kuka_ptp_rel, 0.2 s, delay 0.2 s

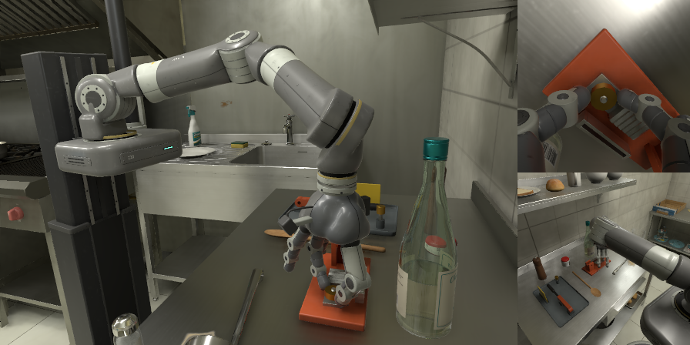R joints -26 76 -63 74 42 86 148, 712 -75 46, -5 3 -100, -84 55 5, 28, tips 0 -26 175, 30 97 175, 0 24 178, -30 97 176. Torso joints 884. Camera 902 -577 389, -53 81 -25, 84 53 -5

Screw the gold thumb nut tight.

PTP_REL {A1 -0.15, A2 -0.54, A3 -0.20, A4 0.16, A5 -0.53, A6 0.41, A7 -0.06}
GRIP(30.5)
SET_thumb({thumb_x 0.0, thumb_y 0.5, thumb_z -0.9})
